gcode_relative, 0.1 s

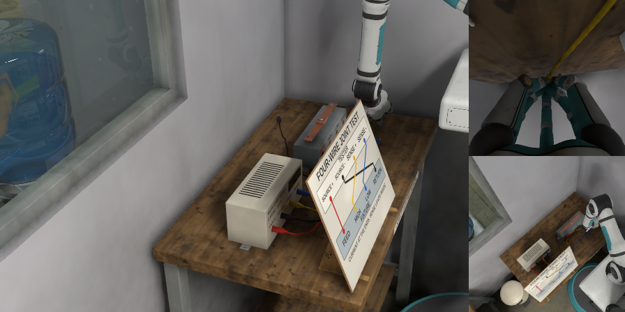R 430 -336 45, 2 -72 -69, 48 -60 64, 2, tips 0 -12 147, 16 1 148, 3 3 143, -7 8 146, -9 -4 146. Base. Camera -12 1611 1069, 38 -77 -51, -91 -42 -5

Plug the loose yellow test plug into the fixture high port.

G91 G1 X-3.2 Y2.5 Z2.1 A0.0 B1.1 C1.5 S0.0
